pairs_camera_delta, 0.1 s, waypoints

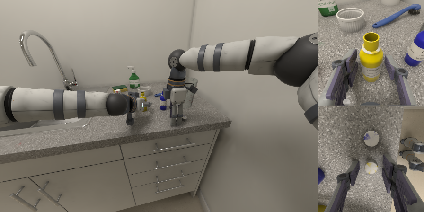R 65 51 465, 0 87 50, 20 49 -85, 43. L -79 -13 537, 21 -4 98, 97 12 -21, 52. Camera 296, 0 -87 -50

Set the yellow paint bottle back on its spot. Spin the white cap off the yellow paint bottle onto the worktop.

R: position x=+0 y=-1 z=-1 rotation rx=+0.1 ry=-0.9 rz=-0.4 grip=+6 | L: position x=+0 y=-1 z=-1 rotation rx=+0.0 ry=+0.2 rz=+0.5 grip=+8
